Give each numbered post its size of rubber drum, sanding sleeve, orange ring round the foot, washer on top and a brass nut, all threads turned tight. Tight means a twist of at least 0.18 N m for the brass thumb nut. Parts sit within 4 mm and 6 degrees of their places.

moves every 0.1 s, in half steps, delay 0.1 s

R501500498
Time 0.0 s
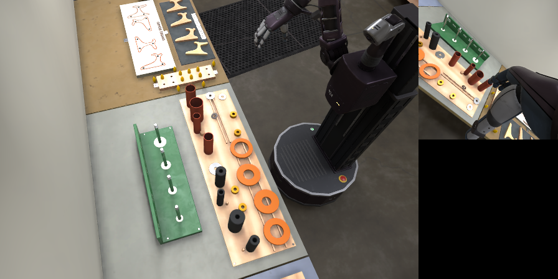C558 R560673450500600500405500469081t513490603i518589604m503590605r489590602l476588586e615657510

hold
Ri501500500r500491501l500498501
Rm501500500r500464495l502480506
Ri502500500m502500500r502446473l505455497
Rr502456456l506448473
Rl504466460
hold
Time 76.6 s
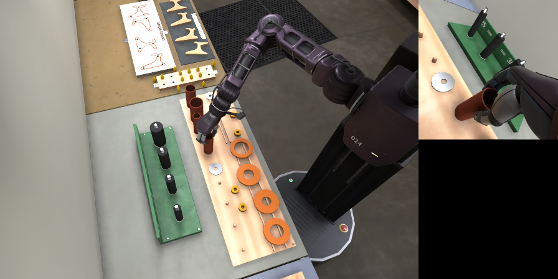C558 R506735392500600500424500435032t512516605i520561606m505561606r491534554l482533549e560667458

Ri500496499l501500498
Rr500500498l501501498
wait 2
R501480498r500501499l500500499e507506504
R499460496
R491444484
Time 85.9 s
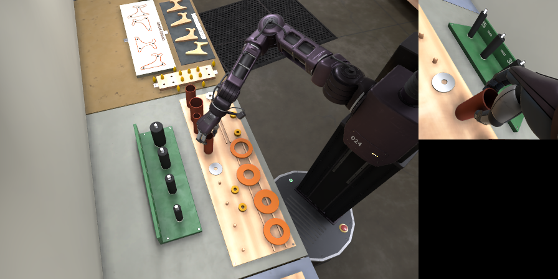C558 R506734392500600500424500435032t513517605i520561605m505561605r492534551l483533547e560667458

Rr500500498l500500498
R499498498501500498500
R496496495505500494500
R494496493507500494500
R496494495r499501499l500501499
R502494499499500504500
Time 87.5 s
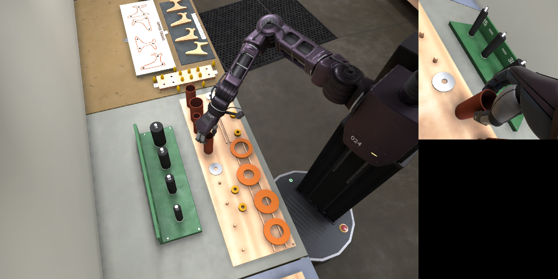C558 R505734392501600501424502435032t513516605i520560605m505560605r491535548l482535544e561667458

R509492504494500508500
Rt499507498i499495499m500495498
hold
hold
hold
R496492493503500495500
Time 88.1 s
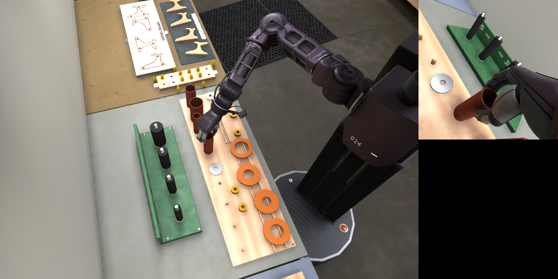C558 R506733392497600498424496435032t512518604i520563606m505563606r491535548l482535544e562667459

R490492486506500492500
R490492488507500494500
R496494493t500511499i500498500m500498500l500500499
R507494502499500502500r500501499
R517494510495500506500
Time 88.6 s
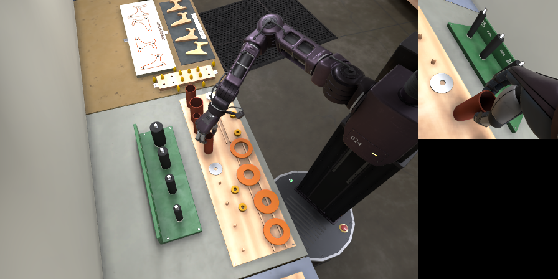C558 R505733391501600501424501435032t512514605i520559605m505559605r491535548l482535544e560667458

R515494510t500512498
R509496504500500500500t501508498i499494499m500494498
R498496492503500497500t501505498
R489496484503500495500t501505499
R490496486
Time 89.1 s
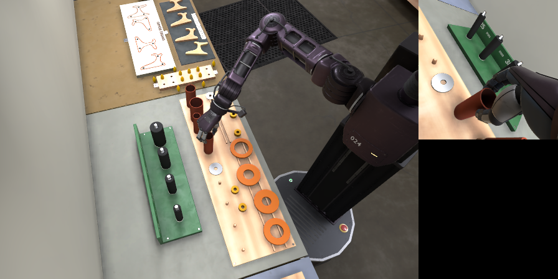C558 R506733392500600500424500435031t512517604i520561606m505561606r491536547l481535543e560667458

R496496493t501510498i500497499m500498499
R507496502499500502500
R515496510497500505500e525508516
R515496508t501512498
R509496504t501508499i499494499m500494499
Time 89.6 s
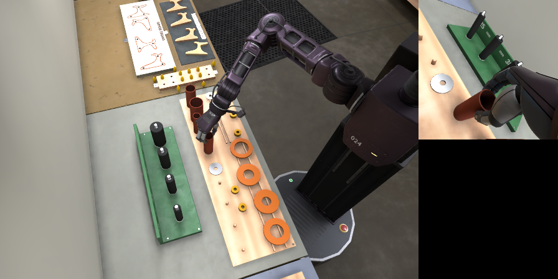C558 R506733392499600499424498435031t512519604i520563605m506563606r491536547l481535543e562668459

R498496494503500497500t501506499i499492499
R490496486505500494500t501505499m500492498
R490496486
R496496493t502510498i500497499m500498499
R509494502499500502500
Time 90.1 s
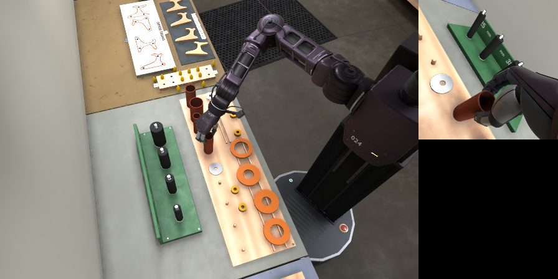C558 R505732391501600501424502435032t512514605i520558605m506558605r491536547l481535543e560667457

R517494510497500505500
R515496508t502512498
R509496504t501508499i499494499m500494499
R498496492501500498500t501505499i499492499
R490496486503500495500m499492498
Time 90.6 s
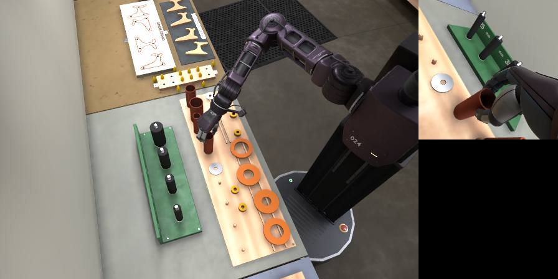C558 R506732392499600500424499435031t512519604i520563605m506563606r491536547l481535543e562667459

R490496486t502507499
R498496492t502510498i499497499m500498499
R509494502499500502500
R515494510497500505500
R515496508t502512498
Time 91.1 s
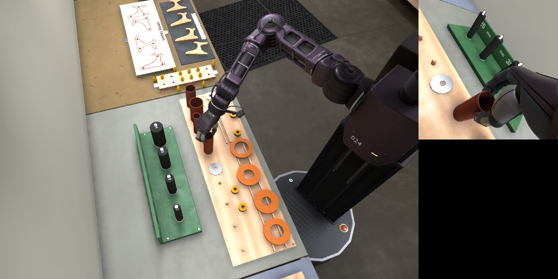C558 R506732392500600500424500435032t512516604i519561605m506561605r491536547l481535543e562667459

Rt502508499i499494499m500494498
R509496502t501505500i499492499
hold
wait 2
R501498498t502506499m499491498
R498498494501500498500t502507498i499490498
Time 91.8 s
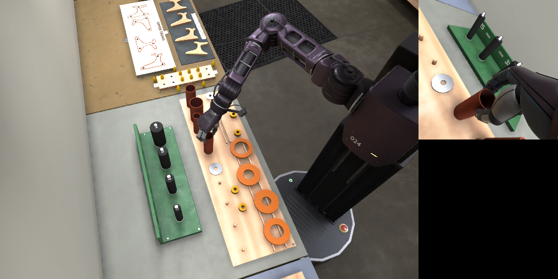C558 R506732392499600500424499435031t512519605i519563606m506563606r491536547l481535543e562667459

R498496494t502508498
Rt502510498i500493499
R501494498m500495498
R504492499
R504490499
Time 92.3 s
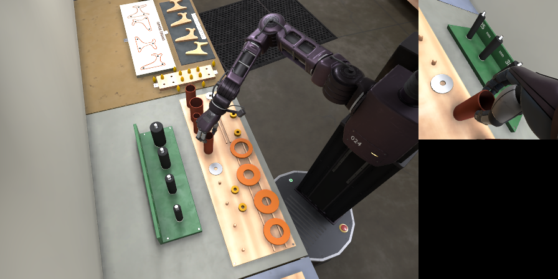C558 R506732392500600500424500435031t512517605i520561606m505561606r491536547l481535543e561667459

R503488497
R503488497
hold
hold
Rt502512497m500494498
R503490497t502513497i499493498
Rt502515497i499492498m500492498
R503488497
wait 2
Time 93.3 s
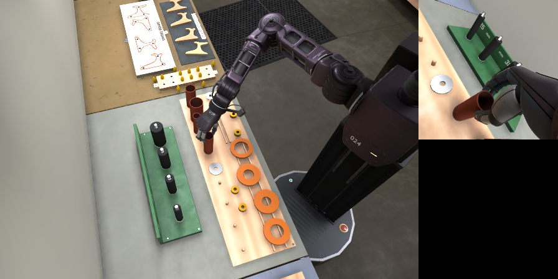C558 R506731392500600500424500435031t512517605i520560605m505560606r491536547l481535543e561667459

hold
Rt502517496i499491498m500492497
hold
R503488497
hold
hold
Rt503518496
R503486497t503519496i499491498m500491497
hold
R503486497t503519495
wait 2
R503490497t501510498i499495499m500496498
R503496497t499500500i500500499m500500499
R504498499t500498500i500502500m500502500
R504502499t500497500i500505500m500505500
R504512501t501496499i500506500m500506500r500500501l500500501
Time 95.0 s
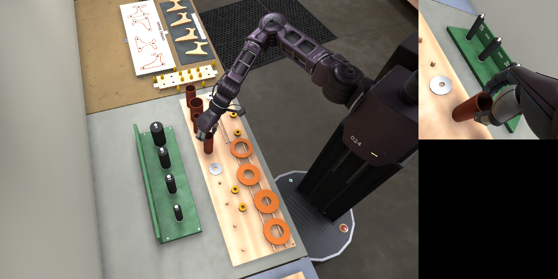C558 R506730392500600500424499435035t512514605i520561605m506561606r491536547l481535543e561667459

R502522501t501497499i500503500m500504500r500499504l500499503
R502526499t501500499r500499503l500499502
R504526499m499499500r500498505l501499504
R504516499t500502500r500500503
Rl500500502
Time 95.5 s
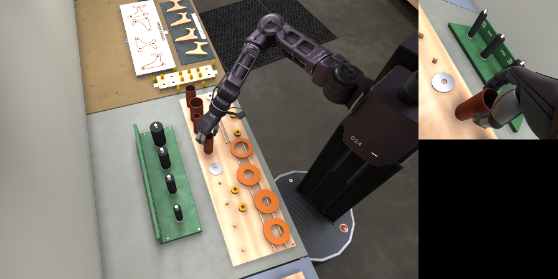C558 R506736392500600500424500435040t513512604i520565605m505566606r492534552l482534547e560667458

R501500498r500500502l500500501
Rt500505500i500495500m500494499r500499502l500499502
Rr500499502
Ri500495500m500494500
Rt499500500i500499500m500499500
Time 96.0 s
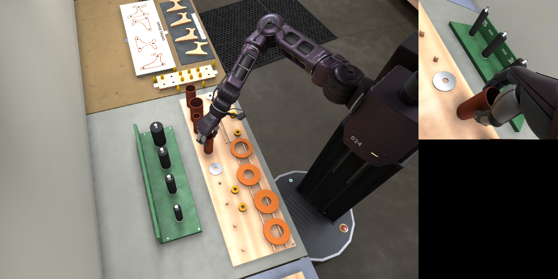C558 R506736392500600500424500435033t513516604i520561605m505562606r492534555l482533550e560667458

Rt500506499i500497499m500497499
Rt501513498i499495499m500494498r500500497l501501498
Rt501517496i499493498m500492497
Rt501515497i499493499
Rt500511498i500494499m500493498r500500498l500500498
Rt500510498r500500498
Rr500500498l500500498
Rr500500498l500501498
hold
Rr500500498l500501498
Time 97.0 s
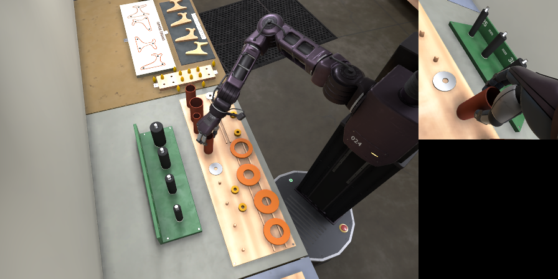C558 R506736392500600500424500435031t513518604i521561605m505561605r492534549l482535544e560667458

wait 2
R499474498r500501499l500501499
R500452500
R501454498t500512498r500501499
R503472497t500514497i498493499m500493498r500501499
R503476497t500516496i498492498m500492497
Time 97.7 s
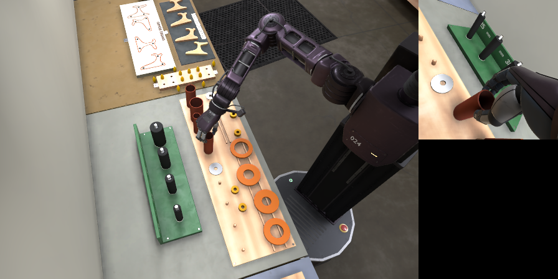C558 R506731392501600500424501435031t513517605i521561605m505561606r492535548l482536543e561666459

Rm500491497r500501499e507504504
Ri499491498
hold
hold
R503498497t500508498i499496499m500496498
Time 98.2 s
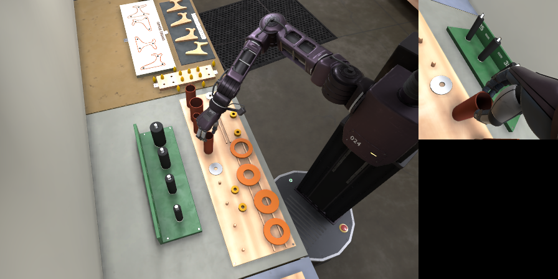C558 R506730392500600500424500435031t513517605i520561605m505561606r492536547l482536543e562667459

Rt500501500i499500500m500501500
Rt500498500i500503500m500503500
Rt500496500i500505500m500504500
Rt500495500i500506500m500506500r500500501l500500501
Ri500504500m500504500r500498505l500498504
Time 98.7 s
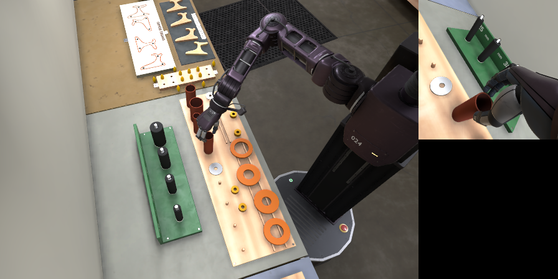C558 R506729392500600500424500435039t513513605i519565605m505565606r492536547l482536543e562667459

Rt500498500r500499504l500499503
Rl501498504
Rt500501500r500498503l500500502
Rr500498503
Rl500500501
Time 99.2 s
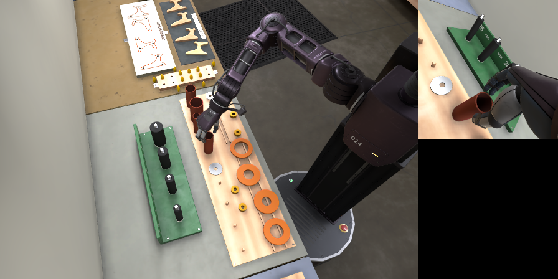C558 R506729392500600500424500435043t513512605i519567605m505567606r492533553l482534548e562667459

Rr500501503l501499502
hold
R499496498
R499484498
R499472502i500499500
R493470519
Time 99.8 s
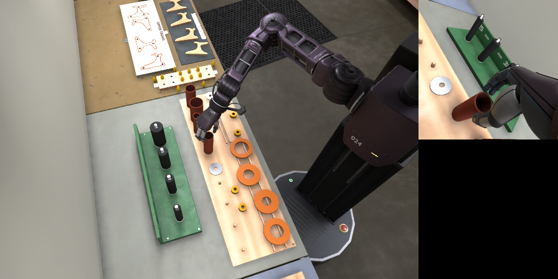C558 R506727392500600500424500435043t513512605i519567605m505567606r492534556l482533550e562667459

R483476540
R468484563
R460490578e522506512
R460498578e520510511
R467502566
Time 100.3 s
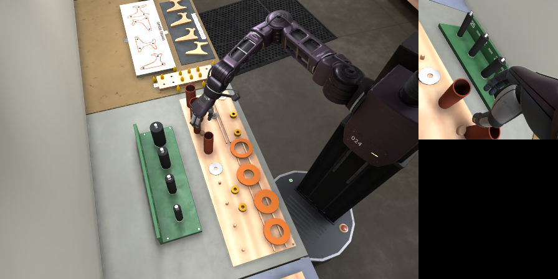C558 R499723406500600500424500435042t513512605i519566605m505567606r492534556l482533550e568668463

R478506546
R487508527
R493506512
hold
hold
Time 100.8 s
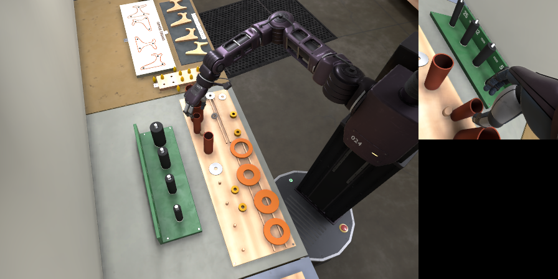C558 R494724416500600500424500435042t513512605i519566605m505567606r492534556l482533550e568668463

R501500498
hold
R501508498
R501520498
R501532498t500505500i500495500m500494500
R501538498501500502500
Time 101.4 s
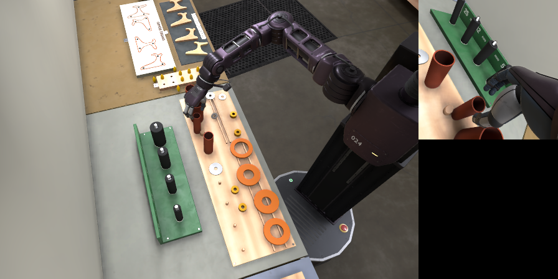C558 R494728416500600500424500435041t513513605i519565605m505566606r492534556l482533550e567668462

R501538498t499505500
R501530498t500504499i500498499m500498499r500500499
R501520498t500500499i500499500r499500500
Rt500501500
hold
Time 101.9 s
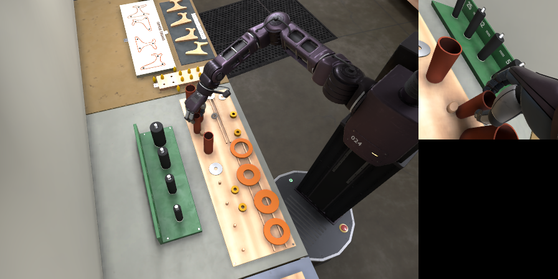C558 R494735416499600500424500435031t513517604i519561605m505561605r491534556l482533550e566668461

hold
Rt500505500i501495500m500496501
Rt500505500
Rt500505500i500495500m500496500
Rt500501500i500499500m500499500
Rt500506499i499497499m500497499r500500499l500500499
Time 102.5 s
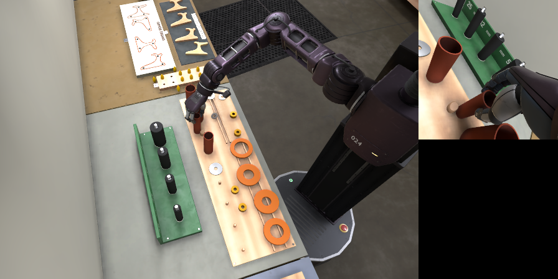C558 R494735416499600500424500435025t513520605i520558606m505558606r491534556l482533550e566668461

Rr500500497l500500498
Rt500508498i499496499m500496499
Rm500497499l500500498
Rr500500498l501500498
Rt501506499
hold
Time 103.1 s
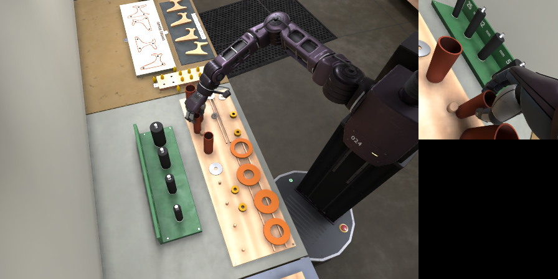C558 R494735416499600500424500435024t513521605i520558605m505558606r491533552l482533547e566668461

R501496498
R501478498r500501499l500501499
R502458493
R498448473
R494450445
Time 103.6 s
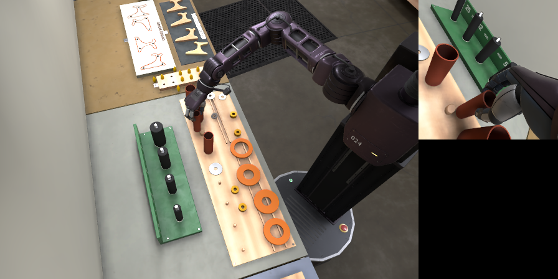C558 R494728414499600500424500435024t513520605i520557605m505557605r491534551l482534545e567667462

R490454415
R487456398
R487456389
R486458387
R487460389
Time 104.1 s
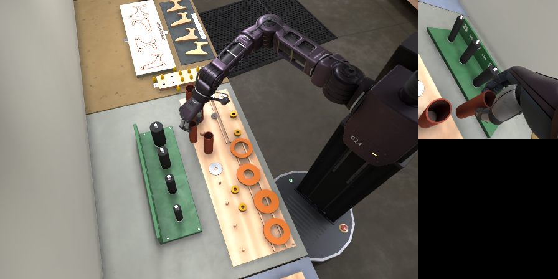C558 R491717389500600500424500435024t513520605i520557605m505557605r491534551l482534545e554665453

R486460387
R488460387
R488458387
R487458389e449478417
R487460391e452474414
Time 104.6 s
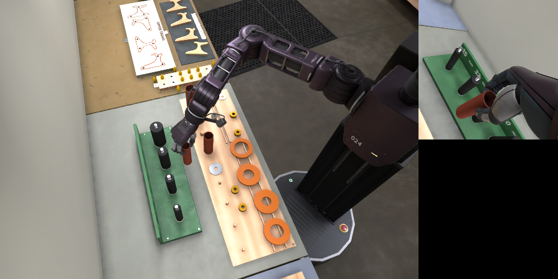C558 R486707361500600500424500435024t513520605i520557605m505557605r491534551l482534545e538662434

R487460391e460472412
R488462389
R488466389
R489472391
R491490405
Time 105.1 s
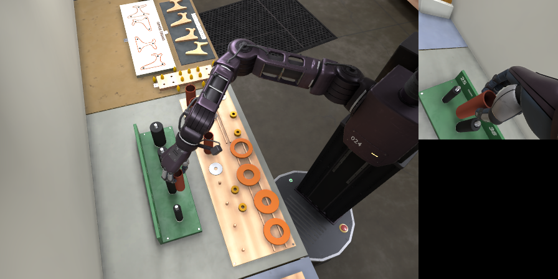C558 R482698333500600501424500435024t513520605i520557605m505557605r491534551l482534545e529656409

R493508427
R496524459
R500530485
R502520499
hold
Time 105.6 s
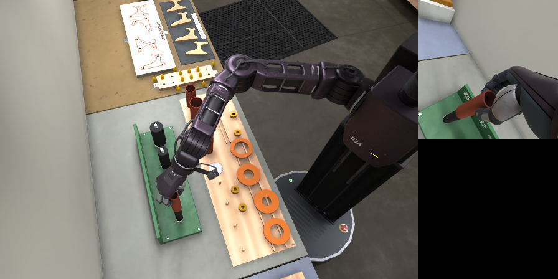C558 R481703322500600500424500435024t513520605i520557605m505557605r491534551l482534545e528658399

hold
R504498501
hold
R508500506496500507500t499507498i500496499r500501499
R515502516487500518500
R523504522481500526500
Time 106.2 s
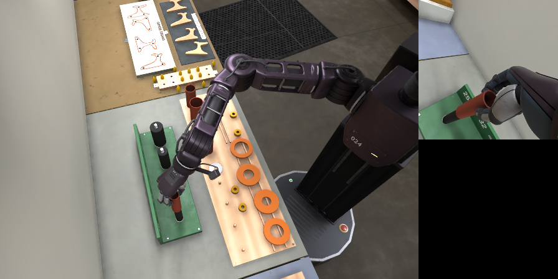C558 R482704324494600497424493435024t512521604i520557605m505558605r492535550l482534545e528659403

R528506523478500525500
R523508514484500517500t501507499i500497500e509508545
R514508504492498509500e504504522
hold
R499502496500500500500
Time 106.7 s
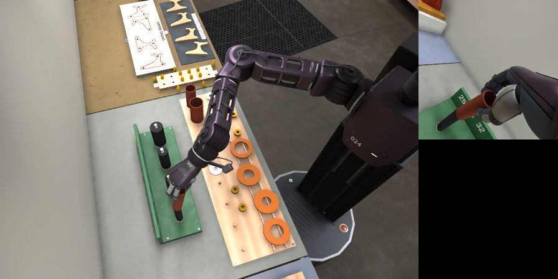C558 R485705326480597485427476436024t512521604i521557606m505558605r492535550l482534545e530661413

R491502492505502494500
R485500486513500486500
R482500480519500480500t502507499
R482502480520500477500
R487506485516500483500
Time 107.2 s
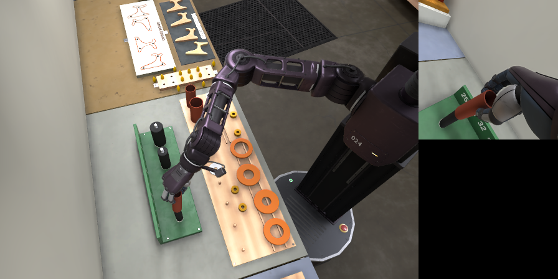C558 R482706324493600496424492435024t513521605i521557606m505558605r492535550l482534545e528659403

R493508492509500489500
R499506498505500494500
R502504499
hold
R502502499
hold
Rt501505499i499497499
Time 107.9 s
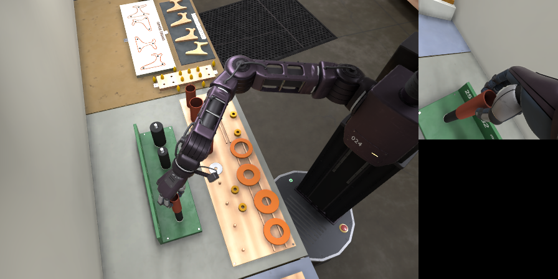C558 R481707323499600501424499435024t513521605i521557606m505558605r492535550l482534545e528659399

R502500499t500502500i500499500m500499500
R502494499t500499500i500501500m500501500
R502476499499500498500t500498500i500502500m500502500
R503456497
R504460499
R504476499t500501500i500502500r500500501l500500501
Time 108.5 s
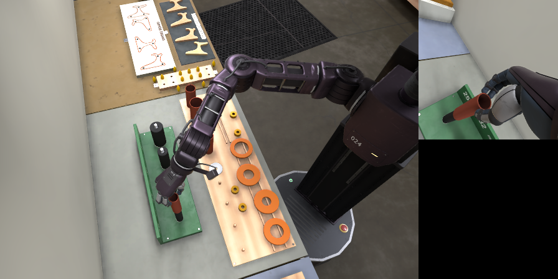C558 R481701322500600501424500435028t513518605i521559606m505559605r492535550l482534545e528656398

Ri500501500r500499502l500499502
R502496499i499500500r500498503l500499503
Rl500499503
Rt500506500i499493500m500495500r500500504l501500503
hold
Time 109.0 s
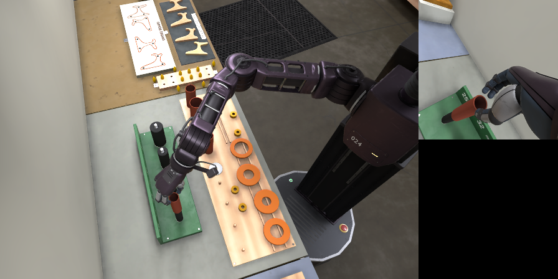C558 R481700322500600501424500435026t513520605i520559606m505559605r492533554l482533549e528656398

Rm500495500
Rt500504499i500497499m500498499r500501500
R502506501t500506499i500496499m500497499r500500498l500500498
R503518503t499500500i501500500m500499500r500499500l500499500
R505532503r500500501
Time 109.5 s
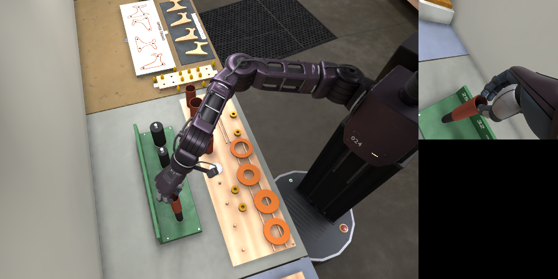C558 R481701322499600500424500435011t513528604i520551605m505553605r492534554l482533549e528657399

R502550501r500500501l500500501e498516501
R501564502i500501500e498522499
R502570501t500499500i500501500e501522502
R502570501
R502570501i500502501
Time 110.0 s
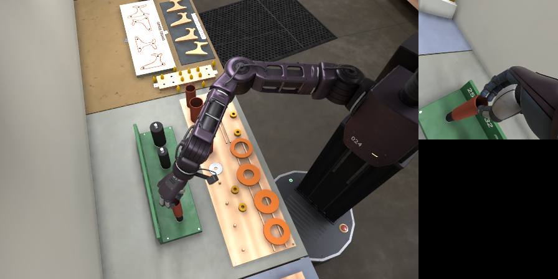C558 R481714323499600500424499435014t512525604i520552605m505553605r492534556l482533550e528661398

R502568501
R502566501
R502560499
R502548501i500502500
R504534501
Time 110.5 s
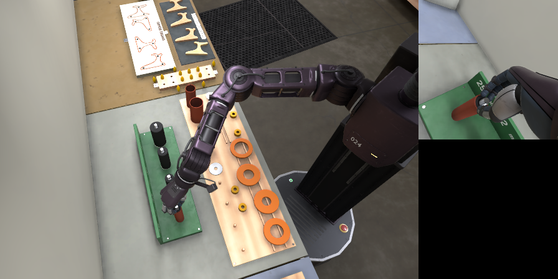C558 R481726322499600499424498435014t512525604i520551605m505552605r492534556l482533550e527667397

Rt501501500i500504501
R502532501503500497500t501501500
Rt501505499i500500501m500499500r500500498l500500499
Rl500500498
R501528502t501504499
R501508502t500501500i500501500r500500501l500500501
R501486504t500499500m500501500
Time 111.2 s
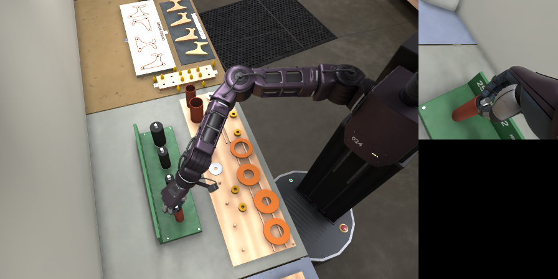C558 R481726323498600498424498435014t512526604i519552605m505553605r492534554l482533548e527668397

R502462520t500496500i500503500m500503500
R504444543t500494500i500505500m500506500
R510454578t500482501i500518501m500518501
R509472604i500517501m500517501
R506490615t501487500i500513500
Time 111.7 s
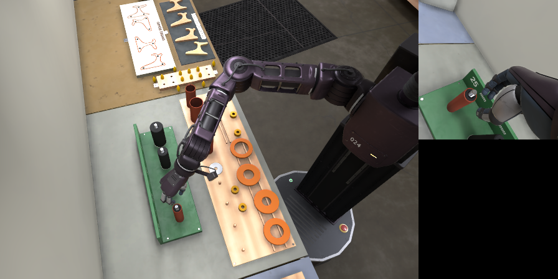C558 R481718334499600500424500435036t512515605i520563606m505564605r492534555l482533550e529664412

R507498619i500506500
R509504616
R509506616
R509506616
R507506617
